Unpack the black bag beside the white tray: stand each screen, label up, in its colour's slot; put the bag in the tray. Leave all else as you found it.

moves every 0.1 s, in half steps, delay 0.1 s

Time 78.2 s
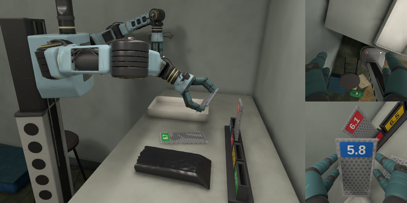C520 R552567437584547473446565446073t519456631i519545631m481545631r481456631e486522380 L507545553500600500508500400112t519566631i519434631m481434631r481566631e444513590

R540484505439476484500
R540486505437478486500
R540486505437482486500
R542488505437484486500
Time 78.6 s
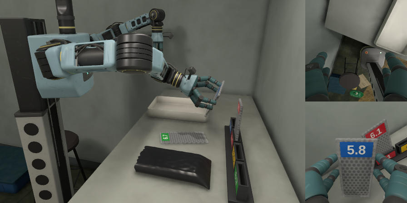C520 R561564438592527470461541417073t519456631i519545631m481545631r481456631e488520386 L507545553500600500508500400112t519566631i519434631m481434631r481566631e444513590

R542488503437486486500
R546488501437488486500
R548486501441492488500e511488545
R548488499449494489500
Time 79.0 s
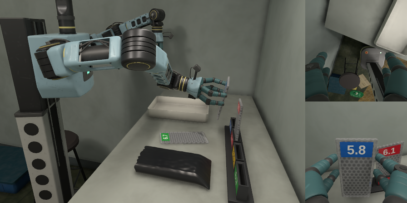C520 R568562438595511470468515406073t519456631i519545631m481545631r481456631e490518393 L507545553500600500508500400112t519566631i519434631m481434631r481566631e444513590

R546490497461496493500
R538492495476498496500
R528494494
R516496497
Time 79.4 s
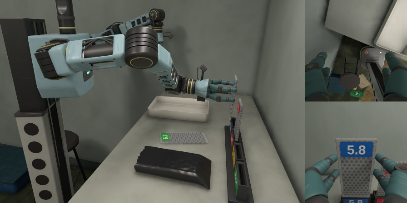C520 R575561438595503470470499405073t519456631i519545631m481545631r481456631e491518398 L507545553500600500508500400112t519566631i519434631m481434631r481566631e444513590

hold
hold
hold
R500504496500498498500
R504510496
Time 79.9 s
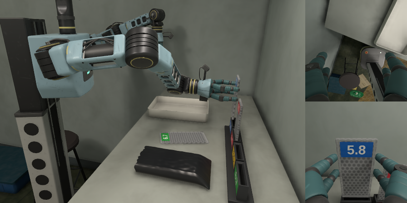C520 R576561438595503470470498405073t519456631i519545631m481545631r481456631e491518398 L507545553500600500508500400112t519566631i519434631m481434631r481566631e444513590

R510516493
R510522493500500498500
R508526495
R504528498
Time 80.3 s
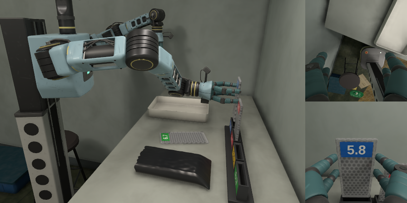C520 R578564437596502471471499404073t519456631i519545631m481545631r481456631e492521399 L507545553500600500508500400112t519566631i519434631m481434631r481566631e444513590

R500532500
R498536498
R498544498e504546504
R498550498
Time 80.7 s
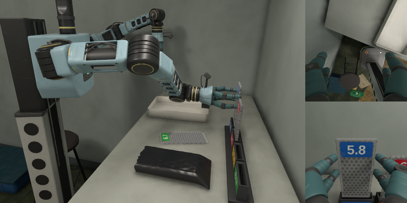C520 R578570437596501471471499404073t519456631i519545631m481545631r481456631e492525401 L507545553500600500508500400112t519566631i519434631m481434631r481566631e444513590

R498548498
R496540498
R496524498
hold
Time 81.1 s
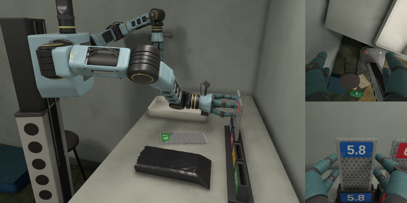C520 R578577437596501471471498404073t519456631i519545631m481545631r481456631e493531401 L507545553500600500508500400112t519566631i519434631m481434631r481566631e444513590

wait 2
Rt500505500i500493500m500493500r500506500
Rt500502500i500498500m500498500r500502500
Rt500499500i500501500m500501500r500499500
Rt500497500i500503500m500503500r500497500
Rt500495500i500505500m500505500r500495500
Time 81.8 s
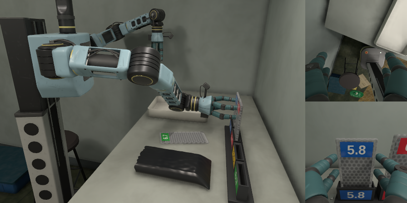C520 R578578437596501471471499404076t519455631i519547631m481546631r481454631e493531401 L507545553500600500508500400112t519566631i519434631m481434631r481566631e444513590

Rt500494500i500505500m500505500r500495500
Rt500496500i500502500m500503500r500497500
Rt500499500m500501500
hold
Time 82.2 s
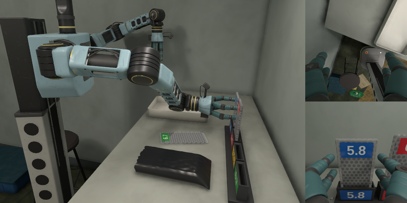C520 R578578437596501471471499404085t519450631i519551631m481550631r481450631e493531401 L507545553500600500508500400112t519566631i519434631m481434631r481566631e444513590

hold
hold
hold
hold
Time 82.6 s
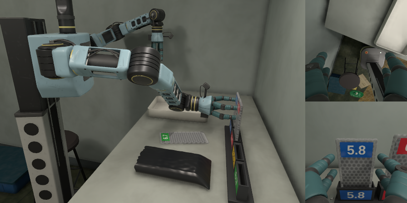C520 R578578437596501471471499404084t519450631i519550631m481550631r481450631e493531401 L507545553500600500508500400112t519566631i519434631m481434631r481566631e444513590

hold
hold
hold
hold
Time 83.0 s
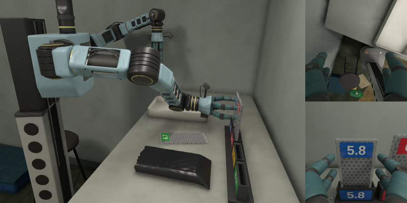C520 R578578437596501471471499404084t519450631i519550631m481550631r481450631e493531401 L507545553500600500508500400112t519566631i519434631m481434631r481566631e444513590

hold
hold
hold
hold
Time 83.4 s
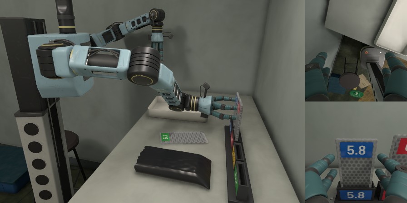C520 R578578437596501471471499404084t519450631i519550631m481550631r481450631e493531401 L507545553500600500508500400112t519566631i519434631m481434631r481566631e444513590

hold
R490500499
R482500499502500500500
R468500500508500501500
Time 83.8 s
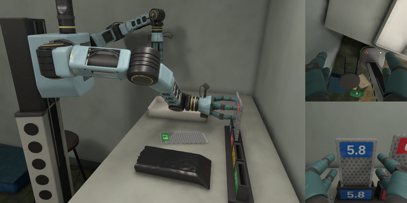C520 R577578437596502471471499404084t519450631i519550631m481550631r481450631e493531401 L507545553500600500508500400112t519566631i519434631m481434631r481566631e444513590

R456498501516500503500
R446498500530502506500
R444498498543504507500
R448498496555508510500
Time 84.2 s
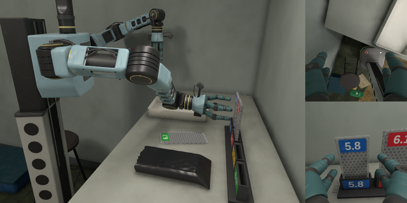C520 R569578438595508471470512405084t519450631i519550631m481550631r481450631e492530396 L507545553500600500508500400112t519566631i519434631m481434631r481566631e444513590

R454498495561510512500
R458498495565512514500
R457500493567514513500
R457500493567518513500
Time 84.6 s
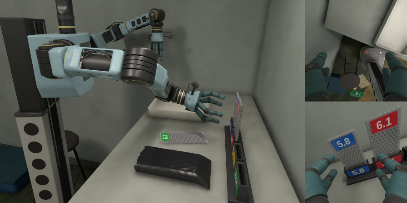C520 R562579437592526472463542417084t519450631i519550631m481550631r481450631e489530388 L507545553500600500508500400112t519566631i519434631m481434631r481566631e444513590

R457500493565522514500
R459500493563524516500
R459500493563526516500
R459500491561528516500
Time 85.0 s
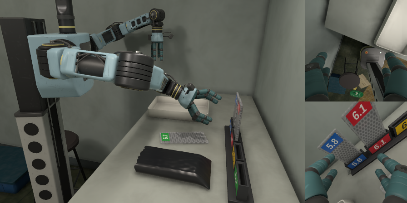C520 R555579436586544473449565443084t519450631i519550631m481550631r481450631e486532381 L507545553500600500508500400112t519566631i519434631m481434631r481566631e444513590

R459500491561532516500
R459502491559534516500
R459502493557536516500e486506477
R459504491555538518500
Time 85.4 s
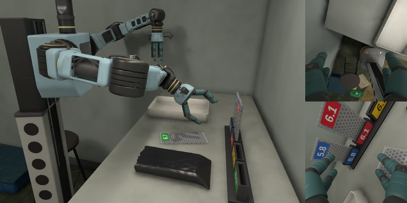C520 R547580435575562477434573483084t519450631i519550631m481550631r481450631e483534376 L507545553500600500508500400112t519566631i519434631m481434631r481566631e444513590

R459502493553542518500
R461502491552544521500
R459504491550546521500
R461504491546546521500
